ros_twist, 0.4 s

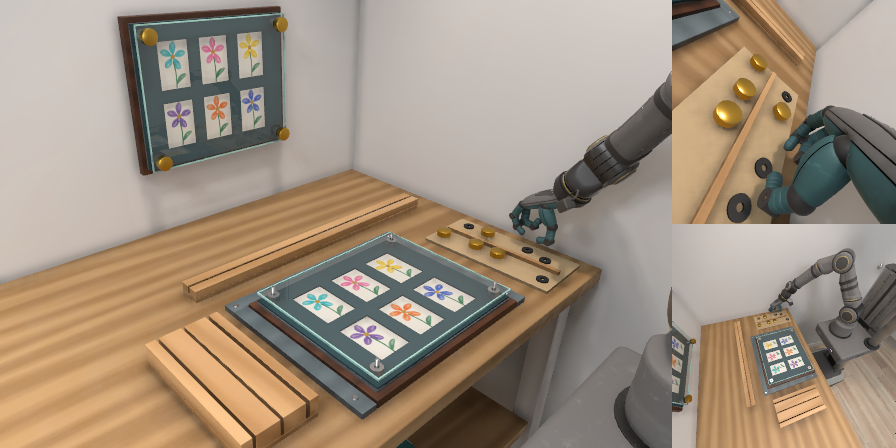R 414 -298 29, 0 0 -100, 98 -20 0, 17, tips 14 19 90, 14 60 91, 5 37 62. Base. Camera 12 585 511, 64 -62 -45, -68 -73 2

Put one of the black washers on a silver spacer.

twist: {linear: {x: -0.001, y: 0.000, z: -0.003}, angular: {x: 0.00, y: 0.00, z: 0.00}}
gripper: {position: 0.017}
thumb: {thumb_x: 0.000, thumb_y: 0.000, thumb_z: 0.000}
index: {index_x: 0.000, index_y: 0.000, index_z: 0.000}
middle: {middle_x: 0.000, middle_y: 0.000, middle_z: 0.000}
cmd_vel: {linear: {x: 0.000, y: 0.000}, angular: {z: 0.000}}
